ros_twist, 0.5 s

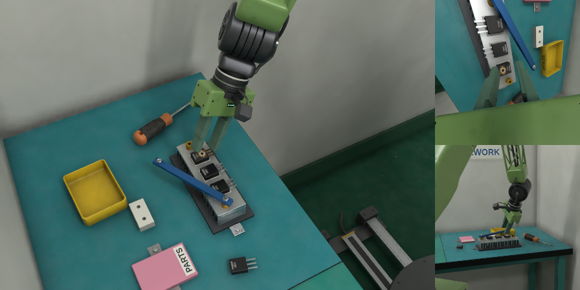R 755 -26 80, 28 41 -87, 65 58 48, 33. Base. Camera 625 533 769, 12 -64 -76, -99 -17 -1

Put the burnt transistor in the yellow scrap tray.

twist: {linear: {x: 0.009, y: 0.002, z: 0.001}, angular: {x: 0.59, y: 0.33, z: -1.03}}
gripper: {position: 0.033}
cmd_vel: {linear: {x: 0.000, y: 0.000}, angular: {z: 0.000}}
